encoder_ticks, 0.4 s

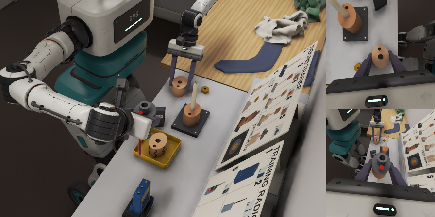R joints -51 117 60 65 155 -105 93, 439 -336 292, -13 76 -64, 99 16 0, 57. L joints 108 46 -114 139 -97 55 20, 312 78 38, 10 -33 -94, -96 -28 0, 57. Torso joints 328. Base. Camera 855 -932 1071, -36 60 -72, 83 56 5
1467,3383,2727,2792,3807,853,3105,57,3272,2569,756,3632,942,2672,2278,57,328,0,0,2048

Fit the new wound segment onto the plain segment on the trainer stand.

1468,3382,2727,2793,3807,852,3106,47,3304,2579,788,3633,1009,2694,2251,47,328,0,0,2048
